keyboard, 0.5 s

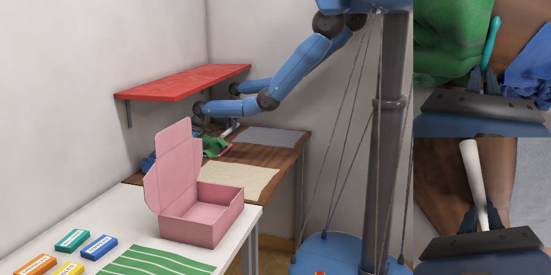R 104 620 2065, -13 99 6, 90 15 -42, 26. L -117 619 1720, -32 94 14, -42 0 -91, 13. Base. Camera 642, -1 31 95, 100 5 0

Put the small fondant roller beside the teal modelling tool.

R> d14 r21 s18 i3 j6 x25 L> d2 r28 s8 i2 j3 x13
